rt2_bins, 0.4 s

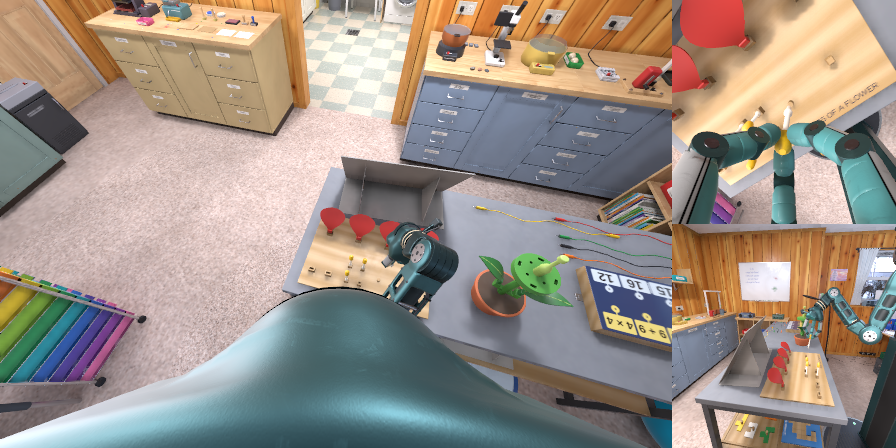R 384 -155 191, 14 2 -99, -98 -11 -14, 8, tips 0 -12 152, 10 6 152, -11 7 152. Base. Camera 99 3 819, 53 2 -85, 3 -100 0

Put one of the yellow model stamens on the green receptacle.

0 136 63 166 116 123 128 255 128 128 128 128 128 128 128 128 128 128 128 128
